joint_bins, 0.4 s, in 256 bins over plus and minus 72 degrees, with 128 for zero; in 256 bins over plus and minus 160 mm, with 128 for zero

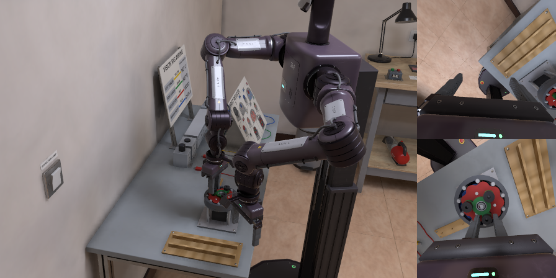R joints 95 -5 -132 92 -47 4 -133, 386 31 136, 0 1 -100, 65 76 0, 29. L joints 89 76 -121 121 -62 -15 -29, 328 322 170, -1 -1 -100, 36 -93 0, 109. Torso joints 878. Base. Camera 608 1370 1069, -13 -87 -47, -99 13 3

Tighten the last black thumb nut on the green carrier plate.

128 128 128 129 128 128 128 41 128 128 128 128 128 128 128 252 128 128 128 128
